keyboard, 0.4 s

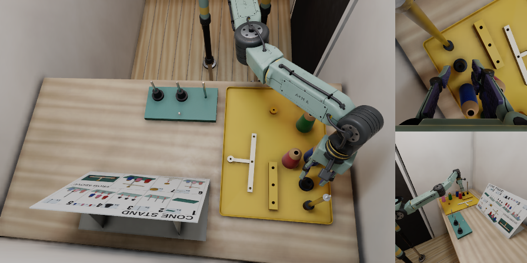R 245 831 171, -15 96 -23, -83 0 56, 42. Base. Camera 938, -10 93 36, 99 11 0

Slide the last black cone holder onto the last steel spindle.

> d5 f4 w2 i1 e5 l1
